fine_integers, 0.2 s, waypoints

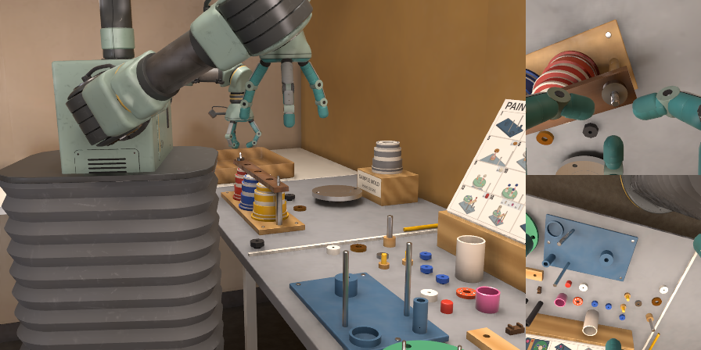R 342 -170 370, 0 0 -100, 0 100 0, 142, tips 0 -82 147, 71 41 147, -71 41 147. L 250 702 170, 1 0 -100, -43 90 0, 36, tips 0 26 133, 23 -13 132, -23 -13 133. Base. Camera 274 -1147 473, 3 98 -21, 100 -3 -2
34188,-17005,36973,-1,-31392,3,14210,0,-8184,14667,7073,4082,14673,-7071,4080,14674,25028,70221,16960,-6957,30580,5,3647,0,2622,13261,2256,-1273,13245,-2312,-1315,13278,0,0,0

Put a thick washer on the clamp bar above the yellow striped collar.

34186,-16971,36975,0,-31387,-12,14210,0,-8180,14669,7068,4079,14675,-7068,4079,14675,25041,70214,17459,-6952,30589,7,3712,0,2612,13261,2261,-1287,13237,-2300,-1261,13265,4,-11,-2
